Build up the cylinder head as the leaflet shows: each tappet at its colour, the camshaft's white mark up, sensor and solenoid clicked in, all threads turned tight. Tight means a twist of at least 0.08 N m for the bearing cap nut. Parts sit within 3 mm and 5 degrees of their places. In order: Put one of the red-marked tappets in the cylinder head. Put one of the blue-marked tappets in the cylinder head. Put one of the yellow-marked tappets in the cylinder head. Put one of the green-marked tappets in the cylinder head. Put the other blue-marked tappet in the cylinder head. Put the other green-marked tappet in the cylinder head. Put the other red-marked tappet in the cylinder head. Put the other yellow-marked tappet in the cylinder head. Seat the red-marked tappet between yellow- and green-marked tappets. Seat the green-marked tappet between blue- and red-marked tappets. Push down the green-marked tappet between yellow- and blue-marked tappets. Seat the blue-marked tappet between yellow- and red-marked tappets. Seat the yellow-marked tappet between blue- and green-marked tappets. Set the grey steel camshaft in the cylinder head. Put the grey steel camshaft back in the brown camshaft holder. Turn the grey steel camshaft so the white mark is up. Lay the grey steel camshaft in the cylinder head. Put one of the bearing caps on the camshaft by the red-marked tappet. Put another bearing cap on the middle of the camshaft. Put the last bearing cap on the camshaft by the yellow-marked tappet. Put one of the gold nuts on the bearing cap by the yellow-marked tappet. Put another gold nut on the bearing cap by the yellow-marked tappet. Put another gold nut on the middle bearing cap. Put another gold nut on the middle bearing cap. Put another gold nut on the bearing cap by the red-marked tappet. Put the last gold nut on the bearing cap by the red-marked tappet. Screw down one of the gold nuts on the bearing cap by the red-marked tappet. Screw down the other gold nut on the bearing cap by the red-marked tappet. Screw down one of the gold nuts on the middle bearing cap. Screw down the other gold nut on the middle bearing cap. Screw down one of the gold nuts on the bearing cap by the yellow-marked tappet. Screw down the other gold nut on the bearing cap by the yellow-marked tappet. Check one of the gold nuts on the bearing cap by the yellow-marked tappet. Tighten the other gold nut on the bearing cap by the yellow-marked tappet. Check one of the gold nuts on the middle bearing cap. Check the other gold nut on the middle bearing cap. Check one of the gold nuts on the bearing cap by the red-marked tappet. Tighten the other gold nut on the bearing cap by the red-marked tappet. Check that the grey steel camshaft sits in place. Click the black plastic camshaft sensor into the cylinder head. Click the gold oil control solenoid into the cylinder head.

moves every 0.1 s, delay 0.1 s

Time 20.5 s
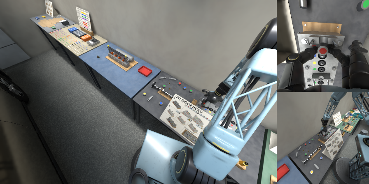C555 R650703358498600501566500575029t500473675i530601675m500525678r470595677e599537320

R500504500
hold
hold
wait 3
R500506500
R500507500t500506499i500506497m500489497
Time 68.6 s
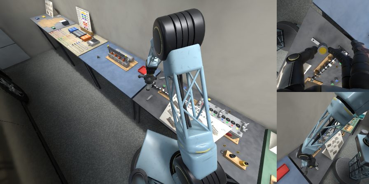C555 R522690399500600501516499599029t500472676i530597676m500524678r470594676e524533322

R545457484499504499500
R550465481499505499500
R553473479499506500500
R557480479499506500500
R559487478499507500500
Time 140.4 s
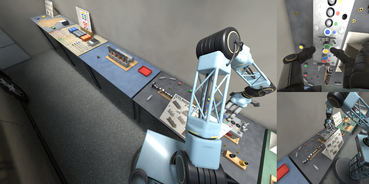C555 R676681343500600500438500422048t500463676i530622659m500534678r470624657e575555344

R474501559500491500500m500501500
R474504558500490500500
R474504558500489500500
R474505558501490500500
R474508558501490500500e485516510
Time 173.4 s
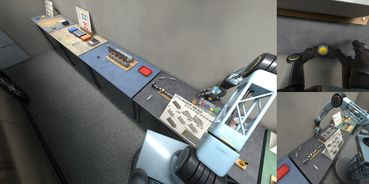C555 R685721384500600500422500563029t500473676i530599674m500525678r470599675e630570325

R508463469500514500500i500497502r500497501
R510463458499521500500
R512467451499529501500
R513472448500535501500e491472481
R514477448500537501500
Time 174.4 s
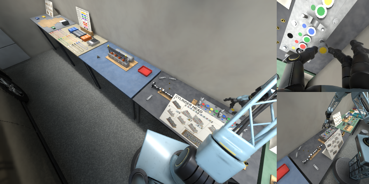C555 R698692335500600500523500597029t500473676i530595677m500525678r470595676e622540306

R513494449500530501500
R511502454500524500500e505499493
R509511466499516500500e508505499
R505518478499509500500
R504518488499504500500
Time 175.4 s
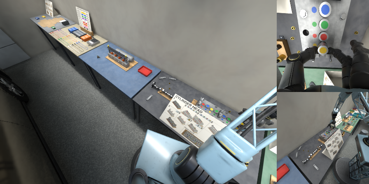C555 R704698310500600500566500575029t500473676i530595677m500525678r470595676e628541301

R500500500
hold
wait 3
R502501498504500504500
R503503496507500508500
R504504495505500506500
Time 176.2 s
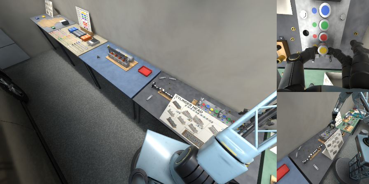C555 R705698309496600503566500575029t500473676i530595677m500525678r470595676e630542298

R501504499
R498504503501500500500
R499504500
R501504498
R501504499
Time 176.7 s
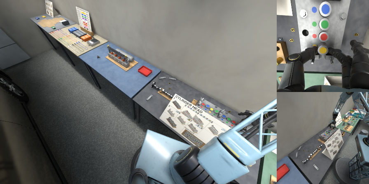C555 R705701309492599507566500575029t500473676i530595677m500525678r470595676e634544295

R501503500499500499500
R501502499497500497500
R499501500496500495500
R497501502495500494500
R497502502496500496500
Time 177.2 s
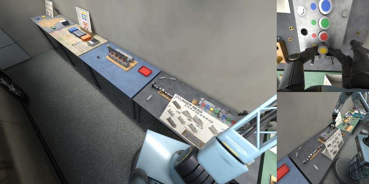C555 R705702309497600503566500575029t500473676i530595677m500525678r470595676e633544298

R499503502
R500502500
hold
hold
R500503500
R500504500t500507498m500489496
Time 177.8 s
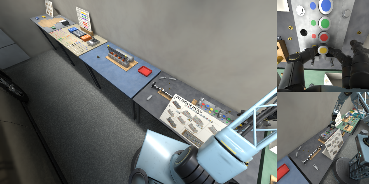C555 R705703309500600500566500575029t500473675i530595677m500525678r470595676e631544301

R500505500t500502500m500496499
Rt500499500m500501500
hold
Rt500498500m500501500
hold
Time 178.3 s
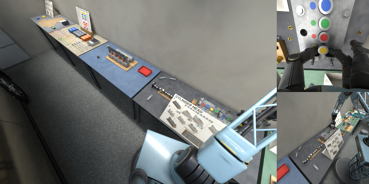C555 R705703309500600500566500575030t500473675i530595677m500526677r470595676e631545301

R499504500t500496501m500504501
Rt500491501i500510495m500508501r500510495
Rt500488501i500517491m500510501r500519489
Rt500487501i500521487m500510501r500520488
Rt500489501i500517488m500509501r500518488
Rt500491501i500510492m500508501
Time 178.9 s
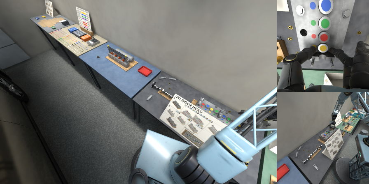C555 R705703309500600500566500575045t500465675i530614666m500533677r470614665e631544301

Rt500493502i500508493r500507494
Rt500500501m500498501
Rt500505500i500501499m500491499r500498501
Rt500507499i500498502m500489498r500492506
Rt500507499i500496504m500489498
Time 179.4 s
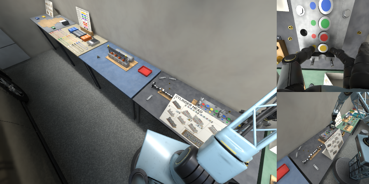C555 R705703309500600500566500575045t500462675i530619662m500531677r470621659e631544301

Rt500501501i500505496m500505502r500505496
R500500502t500500501m500508502r500507494
R500497501i500505496m500509502r500507494
R500492501i500505496m500508502r500503498
R500487500t500499500m500504500
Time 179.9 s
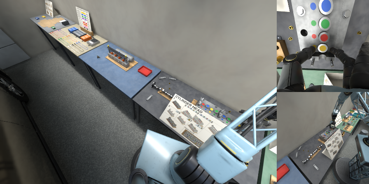C555 R704702309499600500566501575047t500464676i530622660m500534678r470624657e631544301

R499484501t500498500m500501500
R499483501i500502498m500499499
R500484501t500499500
R499488501
R500494501i500503497
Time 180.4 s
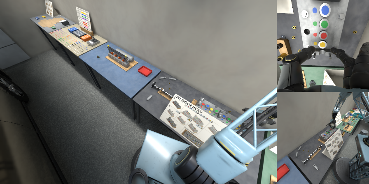C555 R704694310500600500566500575050t500462676i530623659m500536678r470625657e627539300

R500498501
hold
hold
hold
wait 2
R495501504t500504500i500502498m500497500
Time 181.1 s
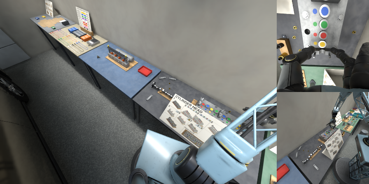C555 R704693310500600500566500575050t500462676i530622659m500536678r470625657e626539299

R490501508t500505500m500495500
R487503512t500505500
R485505513t500505500m500495500
R488506510t500505500m500495500e493501509
R492504507t500505500
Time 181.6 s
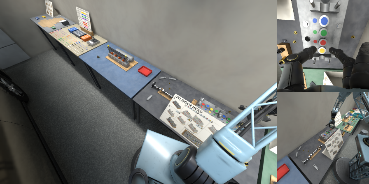C555 R698695315500600500566500575038t500468676i530621660m500530678r470625657e623538302

Rt500505500m500496500
Rt500505500m500496500
Rt500505500m500496500
Rt500505500m500496500
Rt500505500m500496500
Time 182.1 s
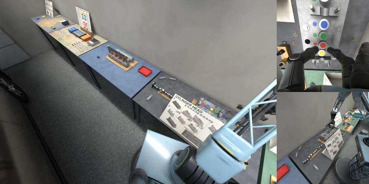C555 R697695316500600500566500575025t500475676i530621660m500524678r470625657e622538303

Rt500505500m500496500
Rt500505500m500496500
Rt500505500m500496500
Rt500505500m500496500
Rt500505500m500496500
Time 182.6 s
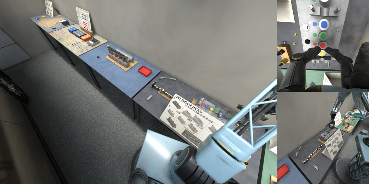C555 R697695316500600500566500575012t500482676i530621660m500518678r470625657e622538303

Rt500505500m500496500
Rt500505500m500496500
R500503500t500505500m500495500
R500510500t500504500m500495500
R500514500m500495500
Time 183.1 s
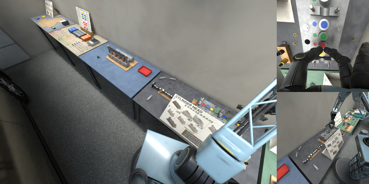C555 R697696316500600500566500575000t500489676i530621660m500512678r470625657e622539304

R500512500t500501500m500499500
R500508500t500504499i500502498m500495498r500498501
R500506500i500499501r500496504
R500507500t500506497i500498501m500491496r500495504
R500508501t500509496i500496503m500486494r500492506
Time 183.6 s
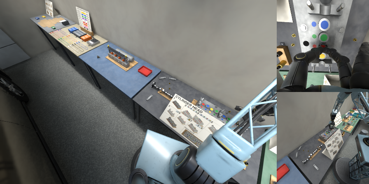C555 R697700316500600500566500575000t500491676i530620661m500510678r470622659e625541305

R500509501t500510496i500493505m500485493r500492506
Ri500492506r500492506
Ri500492505r500492505
Ri500492505r500492505
Ri500492505r500492505
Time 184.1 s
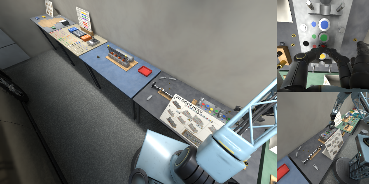C555 R697700317500600500566500575000t500492675i530609669m500509677r470609668e625541305

R500507501i500492505r500492505
R500504501i500492505r500492505
R500499500i500494503r500493504
R500492500
R500484500
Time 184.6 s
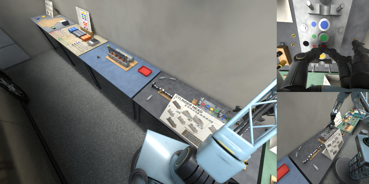C555 R697700316499600500566501575000t500492675i530598675m500509678r470598675e624541304

R500481500i500498501
R500484500i500497501r500499500
R500492500
Rr500499500
Rt500508497i500498501m500487495r500497501
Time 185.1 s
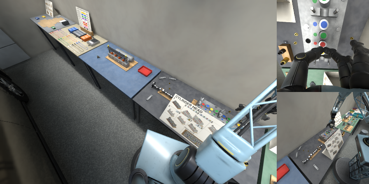C555 R697693316500600500566500575000t500492675i530594676m500510678r470596676e621537302

Rt500501499i500496501m500497499r500495502
Ri500505498r500504498
Rt500501499i500511495r500510495
Ri500513493r500513494
Ri500510494r500510495
Ri500507496m500497498r500506496
Rr500504497
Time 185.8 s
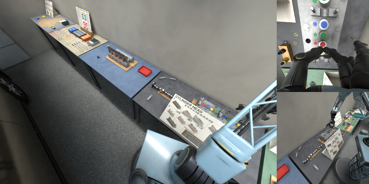C555 R697693316500600500566500575000t500490675i530605671m500510678r470606671e621537302

Rt500501499i500502499
R498500501i500501499
R494501505
R490502509m500497499
R486504513t500502499
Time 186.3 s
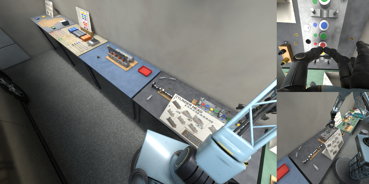C555 R696693317500600500566500575000t500490675i530609668m500510677r470609668e620537303

R486505513
R490504509
R494503506
R497502502
hold
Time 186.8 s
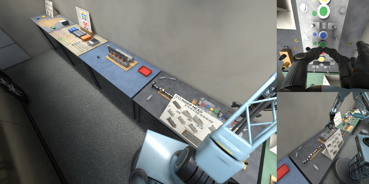C555 R690695323500600500566500575000t500490675i530610668m500510678r470609668e618537306

hold
R500500500
R500503500
R500509500
R500513500
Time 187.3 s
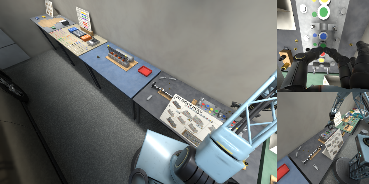C555 R690696323500600500566500575000t500490675i530610668m500510678r470610668e618537306

R500513500
R500509500
R500505500
R500506500t500504499i500501500m500492498r500501499
R500507500t500508497i500497502m500487495r500497502
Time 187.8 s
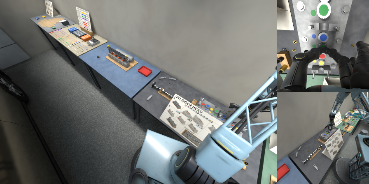C555 R690700323500600500566500575000t500491674i530610668m500510677r470610668e621540307

R500508500t500509497i500492505m500486494r500493504
Ri500492505m500486494r500492505
Ri500492505r500492505
Rt500509497i500493503r500492504
hold
R499506501i500496502r500496502e500504505
